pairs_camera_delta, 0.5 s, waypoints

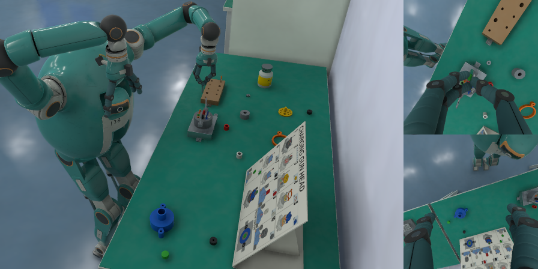R -246 -107 1165, -3 77 64, 46 -56 69, 126, tips 0 -75 146, 12 74 147, -12 74 147. L 8 -231 1624, -12 74 67, 96 -9 27, 0, tips 0 7 145, 12 -10 147, -12 -5 145. Base. Camera 1067, 3 -77 -64

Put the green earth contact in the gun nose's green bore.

R: position x=+0 y=+0 z=+0 rotation rx=+0.1 ry=+0.0 rz=+0.0 | L: position x=-17 y=+76 z=-45 rotation rx=+0.0 ry=-0.5 rz=-0.4 thumb thumb_x=+0 thumb_y=-4 thumb_z=-2 index index_x=+0 index_y=+7 index_z=-3 middle middle_x=+0 middle_y=+0 middle_z=+0 | base forward=+0 left=+0 turn_left=+0.0
